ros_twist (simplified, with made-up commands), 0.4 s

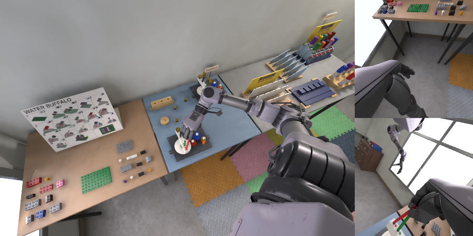R 320 -316 210, -5 39 -92, 2 92 39, 1, tips 14 38 124, 21 54 125, 5 55 125, -12 41 60, -27 38 54. L 77 288 92, -41 -34 -84, -86 -17 49, 96, tips 15 12 123, 26 -105 124, 5 -106 125, -16 -106 122, -40 -102 103. Base. Head -53 60. Camera 200 -53 895, 30 -40 -87, -80 -60 0

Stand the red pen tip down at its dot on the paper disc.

right_twist: {linear: {x: -0.004, y: 0.019, z: -0.017}, angular: {x: -0.21, y: -0.05, z: 0.00}}
right_gripper: {position: 0.000}
right_thumb: {thumb_x: 0.000, thumb_y: 0.000, thumb_z: 0.000}
right_index: {index_x: 0.000, index_y: 0.000, index_z: 0.000}
right_middle: {middle_x: 0.000, middle_y: 0.000, middle_z: 0.000}
right_ring: {ring_x: 0.000, ring_y: 0.000, ring_z: 0.000}
right_little: {little_x: 0.000, little_y: 0.000, little_z: 0.000}
left_twist: {linear: {x: 0.000, y: 0.000, z: 0.000}, angular: {x: 0.00, y: 0.00, z: 0.00}}
left_gripper: {position: 0.096}
left_thumb: {thumb_x: 0.000, thumb_y: 0.000, thumb_z: 0.000}
left_index: {index_x: 0.000, index_y: 0.000, index_z: 0.000}
left_middle: {middle_x: 0.000, middle_y: 0.000, middle_z: 0.000}
left_ring: {ring_x: 0.000, ring_y: 0.000, ring_z: 0.000}
left_little: {little_x: 0.000, little_y: 0.000, little_z: 0.000}
cmd_vel: {linear: {x: 0.000, y: 0.000}, angular: {z: 0.000}}
head: {pan: 0.00, tilt: 0.00}
